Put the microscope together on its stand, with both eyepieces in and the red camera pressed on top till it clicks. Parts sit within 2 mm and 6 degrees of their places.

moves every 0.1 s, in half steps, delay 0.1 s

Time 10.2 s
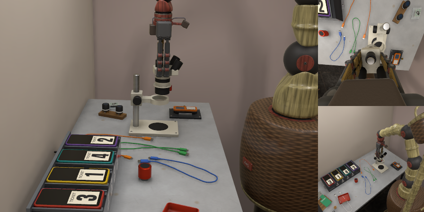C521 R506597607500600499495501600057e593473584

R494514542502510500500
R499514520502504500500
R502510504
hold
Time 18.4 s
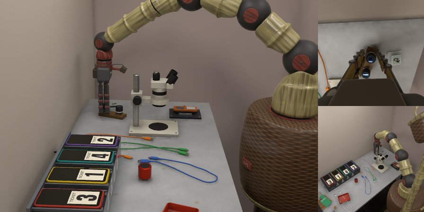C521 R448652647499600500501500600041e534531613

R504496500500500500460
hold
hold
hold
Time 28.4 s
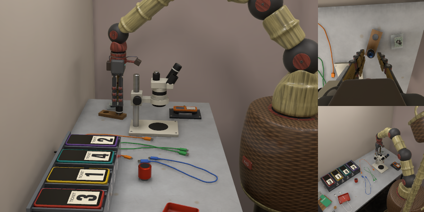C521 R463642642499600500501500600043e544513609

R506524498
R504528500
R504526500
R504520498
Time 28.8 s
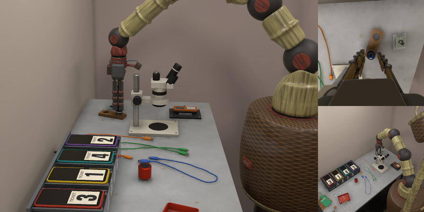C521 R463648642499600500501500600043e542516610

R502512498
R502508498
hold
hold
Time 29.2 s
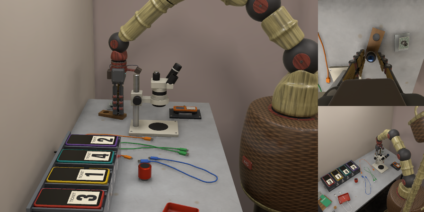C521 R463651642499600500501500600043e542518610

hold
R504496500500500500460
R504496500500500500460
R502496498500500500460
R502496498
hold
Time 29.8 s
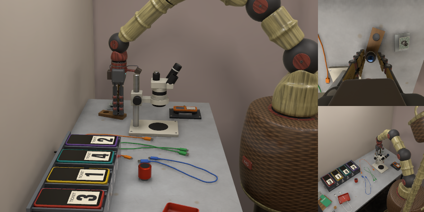C521 R463651642499600500501500600040e542518610

R504496500500500502463
hold
hold
R502494498
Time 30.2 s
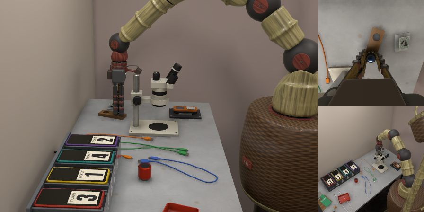C521 R463651642498600500501500600029e542517610

R502484498
R502468498
R504448498
R506432498
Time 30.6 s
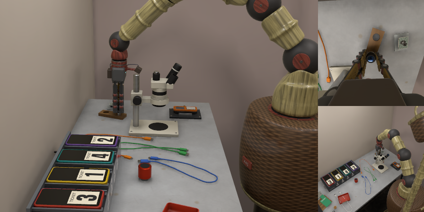C521 R463647642498600500501500600029e544514609

R510412494500500504500
R516396491500500510500
R527388485501500514500
R537390481501500516500
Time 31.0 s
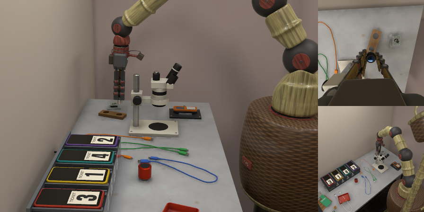C521 R465629641493600501501499600029e555500605

R543394474499500516500
R547398472499500516500
R555404468499500516500
R561408466499500516500
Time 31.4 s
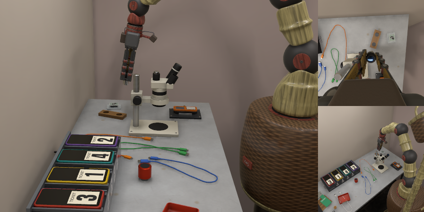C521 R475607636480598501501499600029e574484598

R569414461499500516500
R573422457501500516500
R580434453501500516500
R588448451499500516500
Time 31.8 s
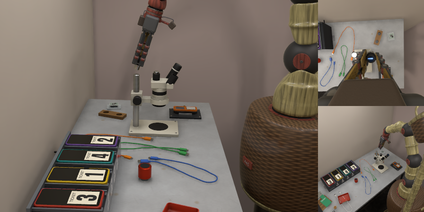C521 R489591627468595502501499600029e598472588

R594464449499500516500
R596476446499500516500
R596490444499500514500
R594500447499500514500
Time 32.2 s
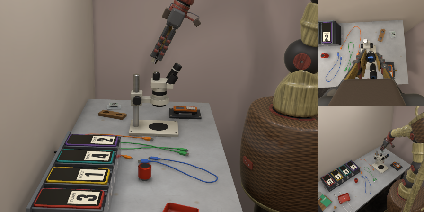C521 R508584616456590501502499600029e624468577

R582506455500500510500
R571510463500500506500
R549516472
R531520481498498500500
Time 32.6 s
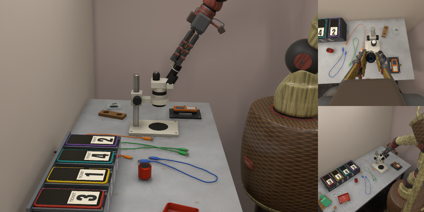C521 R524586607449586502502499600029e640470569

R512520490
R500514498
hold
R500500502
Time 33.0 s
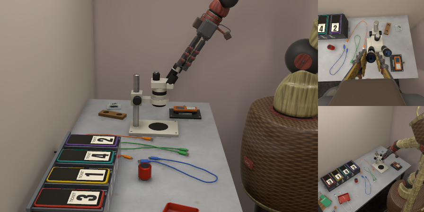C521 R526590605449586501501500600029e639471570

hold
hold
hold
hold
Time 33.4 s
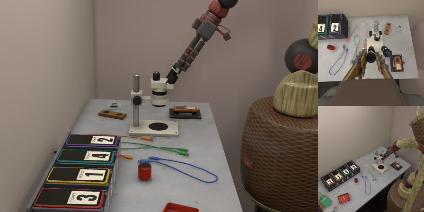C521 R526590605449586501501500600029e639471570

R500498502
R500498504
hold
hold
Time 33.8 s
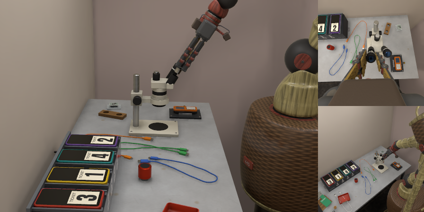C521 R526590605449586501501500600029e639471570

hold
R500502500
R496508502
R494512502
R494510502
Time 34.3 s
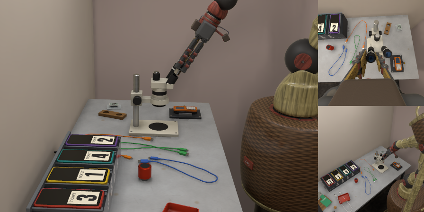C521 R525592605449586501501500600029e637471571

R494510500
R494512500
R492516500
R490518500
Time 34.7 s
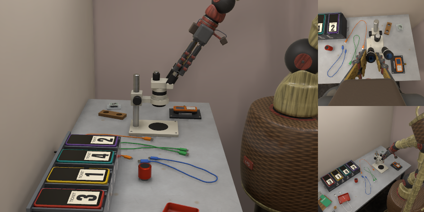C521 R523596605449586501501500600029e633471572

R490516502
R494512502
R498504500
hold
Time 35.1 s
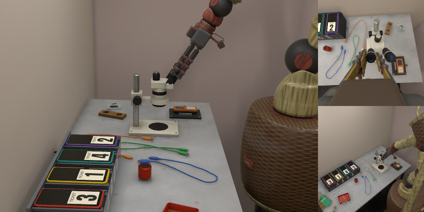C521 R522598605449586501501500600029e630472574

hold
hold
R498504502500500500525
hold
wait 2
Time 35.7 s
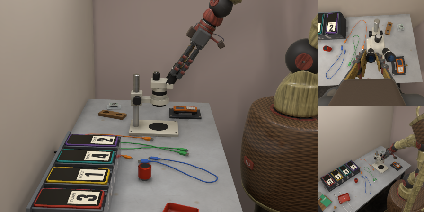C521 R522598605449586501501500600030e630472574

hold
hold
hold
R506496500
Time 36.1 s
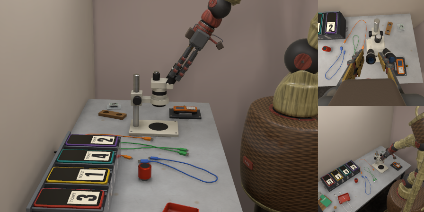C521 R521599605450586501501500600054e630472574

R508492500
R512480502
R520464501
R530448497
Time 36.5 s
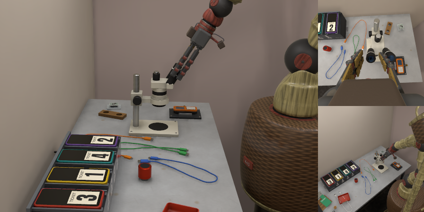C521 R523596605449586501501500600054e634471572

R530446487500500498500
R523456469500500496500
R506476448500500494500
R491496426500498490500
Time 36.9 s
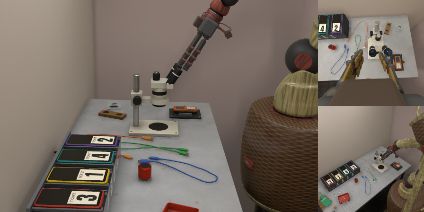C521 R528587600450587501502499600054e644470569

R479516413499498486500
R471530407499500484500
R466538403497500484500
R464542403497500484500
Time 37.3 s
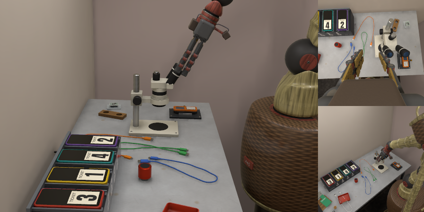C521 R522591582459591502502499600054e633468575

R465546405497498484500
R465548407497498484500
R463550407497500484500
R463550407497500484500
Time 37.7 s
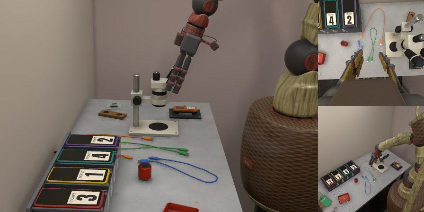C521 R514601562471596502501499600054e611469573

R463550409497498482500
R463552411497498484500
R463556411497500484500
R465560413497500484500
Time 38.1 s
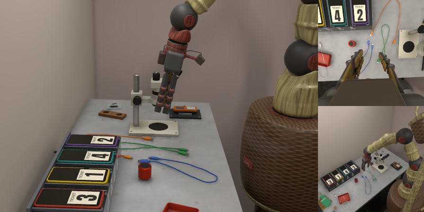C521 R505612543483599502501498600054e590476563

R467564419497500484500
R469570425497500484500
R474572435495500486500
R478572449496500490500
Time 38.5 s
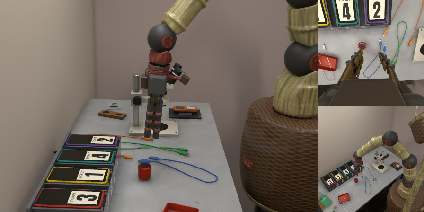C521 R498627526495600502501498600054e571487552

R485566467
R493556482498500498500
R498542492
R500528498
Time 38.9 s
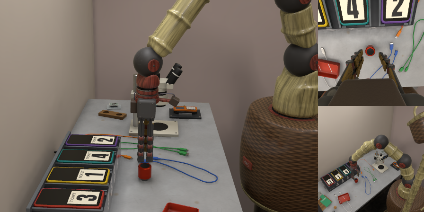C521 R495640519499600501501499600054e562495547

R500516502
hold
hold
hold
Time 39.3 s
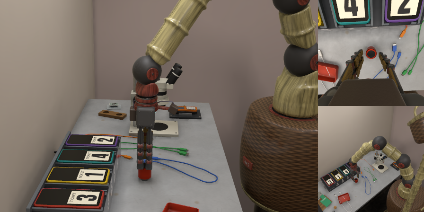C521 R495644518499600501501499600054e561497546

hold
hold
R502496504
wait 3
R500506502
R498518502
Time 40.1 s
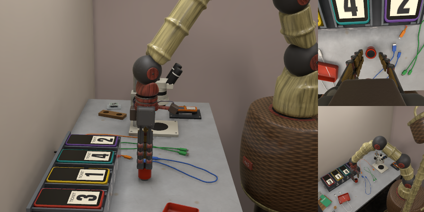C521 R495644519499600501501499600054e561497546

R498528504
R500532502
R500528502
R502522502
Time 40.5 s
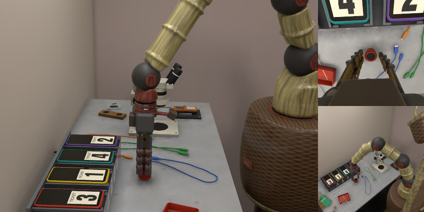C521 R494650519499600501501499600054e557501545

R502516504
R502510502
R500504502
hold
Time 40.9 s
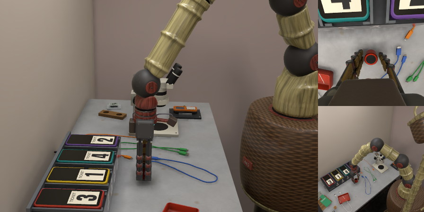C521 R494654519499600501501499600054e556503544

hold
hold
R502496502498500500460
R502496502500500500460
R502496504500500500460
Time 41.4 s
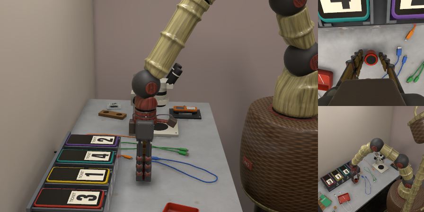C521 R494654519499600500501500600054e556503545

hold
hold
R502496502500500500460
R502496502500500500460
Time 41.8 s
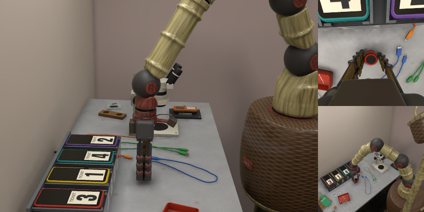C521 R494654519499600500501500600041e556503545

R500496502500500500490
R500490502500500500490
R502476502500500500490
R502458512
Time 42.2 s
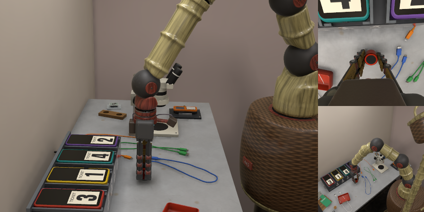C521 R494653519499600501501499600040e557502545

R503440530
R504432554
R505428578
R505430590500500500500
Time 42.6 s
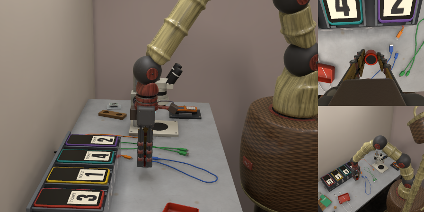C521 R495641526499600500501500600040e563493553

R505432596
R507434596
R507434596
R505434596
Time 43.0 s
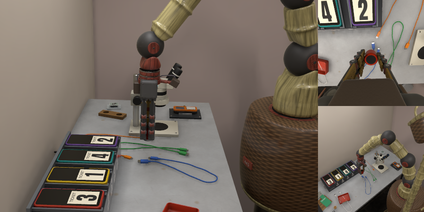C521 R496628546498600500501500600040e572484564

R506434598
R506432598
R505432596
R507434596
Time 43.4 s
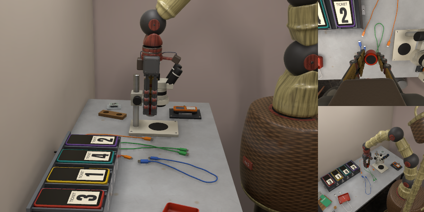C521 R498614566498600500501500600040e581478573

R507434596500500498500
R505432596
R505432596
R505434594
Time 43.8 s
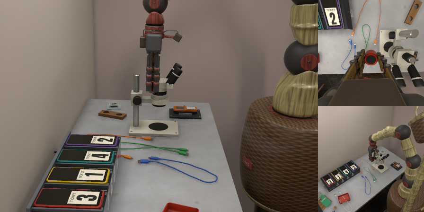C521 R499600586499600499501501600040e589474580

R505436592
R507444584
R505456574
R504474560
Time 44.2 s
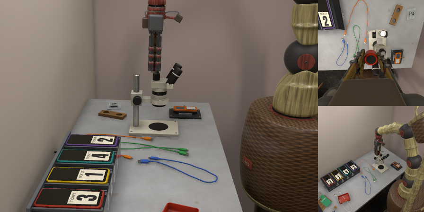C521 R500588605499600499501501600040e593472584

R504494544
R503508528502502500500
R502514512
R502510502
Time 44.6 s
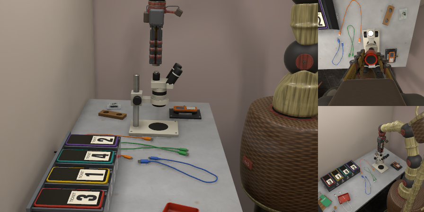C521 R501588613500600500501500600040e591473586

hold
hold
hold
hold
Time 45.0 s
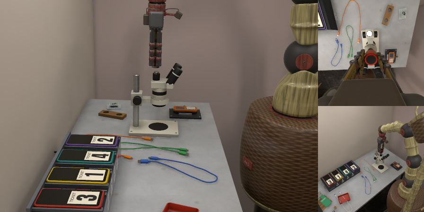C521 R501590613499600500501500600040e591473586

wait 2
R506496496
hold
R504496496
hold
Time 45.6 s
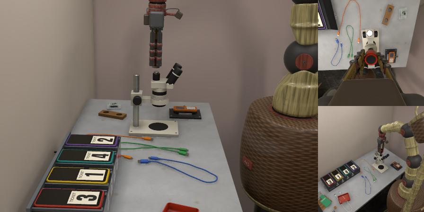C521 R501590613499600500501500600040e591473586

hold
R506502498
R508508498
R508510498500500502500
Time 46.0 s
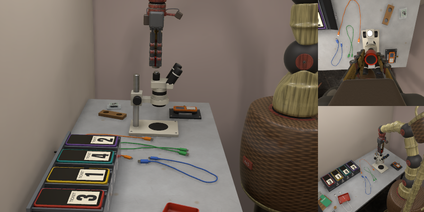C521 R501590613499600500501500600040e591473586

R504510498
R504510498
R502512498
R502514500
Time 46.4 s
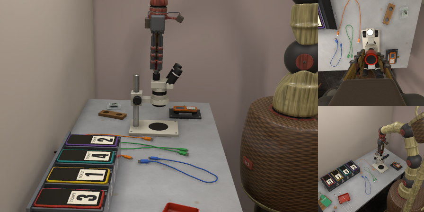C521 R502594613499600500501500600040e590474586

R504518498
R504518498
R504518498
hold
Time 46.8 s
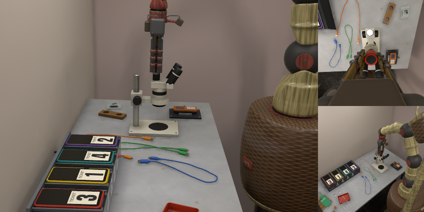C521 R502596613499600500501500600040e589474587

R504518498500500500500
hold
hold
R504512498
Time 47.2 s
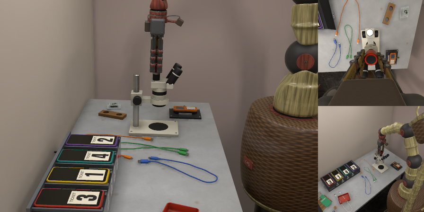C521 R502596613498600501501499600040e589474586

R504504498
R504500498
R504494498
hold
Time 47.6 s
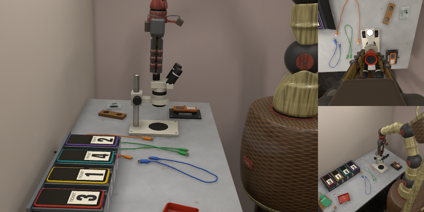C521 R502596613499600501501499600040e590474586

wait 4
R504496498
R504498498
hold
hold
